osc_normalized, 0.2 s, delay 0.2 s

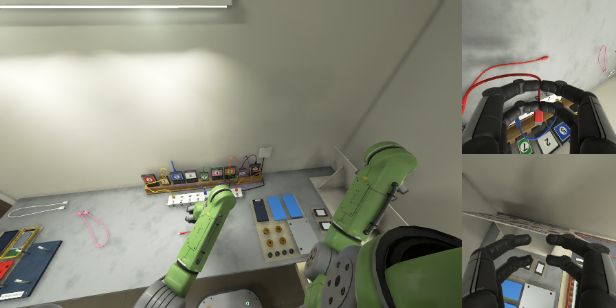R 355 -593 332, 16 -62 -77, -97 -26 0, 20, tips 19 -18 131, 18 18 130, -18 18 130, -18 -18 131. L 431 97 116, 19 49 -85, 4 86 50, 0, tips 18 7 131, 18 -6 131, -18 -7 130, -18 8 130. Base. Camera 113 -14 800, 71 -11 -69, -15 -99 0

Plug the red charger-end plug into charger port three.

[0.000, 0.000, 0.000, 0.000, 0.000, 0.000, 0.67, 0.000, 0.000, 0.000, 0.000, 0.000, 0.000, 0.000, 0.000, 0.000, 0.000, 0.000, 0.000, 0.004, 0.001, 0.003, 0.016, -0.010, -0.025, 0.99, 0.000, -0.007, -0.006, 0.000, 0.006, -0.012, 0.000, 0.006, -0.006, 0.000, -0.013, -0.013, 0.000, 0.000, 0.000]
